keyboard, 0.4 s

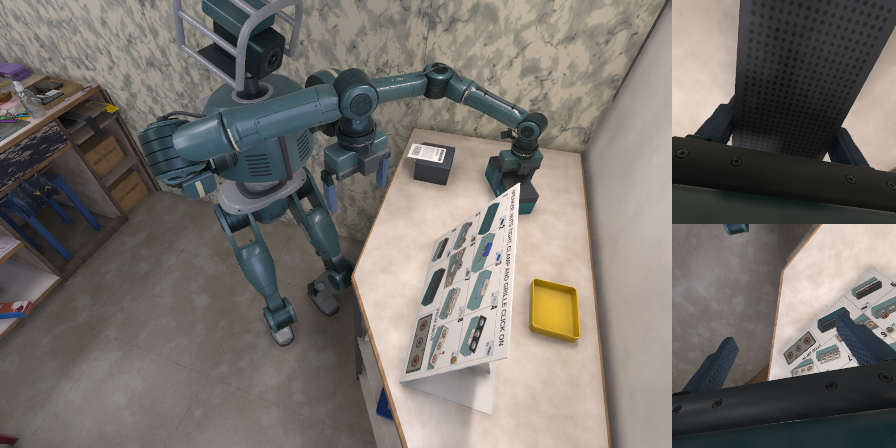R 14 494 530, 0 100 0, 82 0 57, 110. L 504 795 861, 0 100 0, 100 0 5, 83. Base. Camera 830, -4 74 67, 100 6 0

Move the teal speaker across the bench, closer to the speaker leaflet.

L> a1 r8 x13
